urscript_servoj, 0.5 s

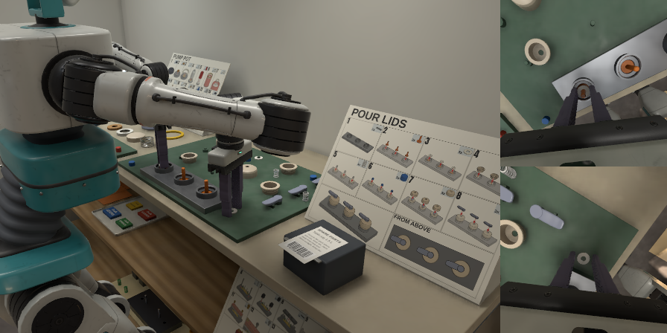R joints 76 50 -93 120 -104 83 -38, 371 -190 24, 0 0 -100, -94 -34 0, 38. L joints 90 37 -102 120 84 -79 63, 361 122 57, 0 0 -100, -35 -94 0, 26. Torso joints 312. Base. Camera -210 -927 528, 61 70 -39, 75 -66 -1
servoj([1.3264, 0.8745, -1.6175, 2.0987, -1.8229, 1.4455, -0.6700]) # right
rq_move(180) # right
servoj([1.5738, 0.6470, -1.7855, 2.1009, 1.4617, -1.3863, 1.1051]) # left
rq_move(203) # left
set_torso([0.312])
set_base([0.000, 0.000, 0.0000])

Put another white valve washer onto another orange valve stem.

rq_move(218) # right
servoj([1.5748, 0.6474, -1.7847, 2.1021, 1.4625, -1.3872, 1.1057]) # left
rq_move(179) # left
